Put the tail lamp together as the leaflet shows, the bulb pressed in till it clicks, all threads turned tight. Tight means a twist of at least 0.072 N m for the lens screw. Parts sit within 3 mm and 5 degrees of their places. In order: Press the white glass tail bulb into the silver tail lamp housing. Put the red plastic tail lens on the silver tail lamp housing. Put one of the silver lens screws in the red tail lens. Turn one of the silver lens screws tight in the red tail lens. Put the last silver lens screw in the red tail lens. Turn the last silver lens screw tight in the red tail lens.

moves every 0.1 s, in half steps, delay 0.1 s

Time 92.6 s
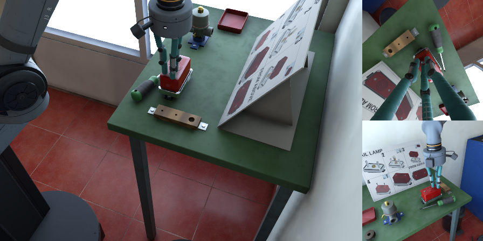C551 R495655421500600500400500498018e457551388

R500500500501382502500
R501502502500380500500
R500500500500382500500
R500500500502380499500
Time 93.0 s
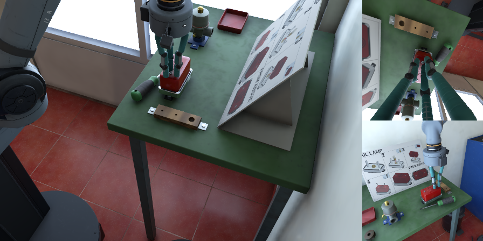C551 R495655421500600500430500429018e458552387

R500500500502380501500
R499500498501390502500
R500500500500432500500
R500500500500474500500
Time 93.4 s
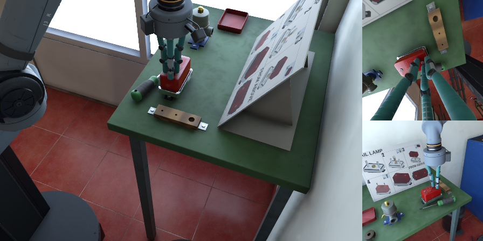C551 R495655421499600500509500400018e458553386

R500500500500496500500
hold
R500500500500502500482
R500500500500504500500
